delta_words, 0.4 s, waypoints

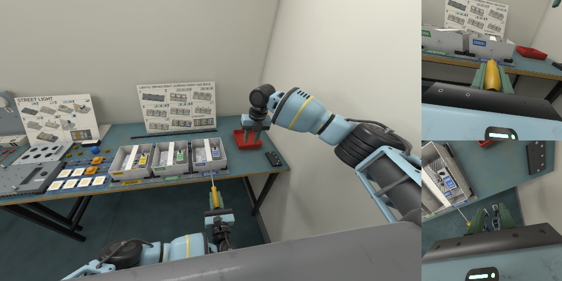R 181 424 475, -1 100 -1, 100 1 -2, 33. L 19 596 302, -14 0 99, 99 6 14, 25. Base. Head -8 42. Camera 638, 0 67 74, 100 0 0

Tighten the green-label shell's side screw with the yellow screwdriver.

R right 0 L left 130 up 2 near 37 tipnear 1 tipleft 7 close 25 B500500500 E499499
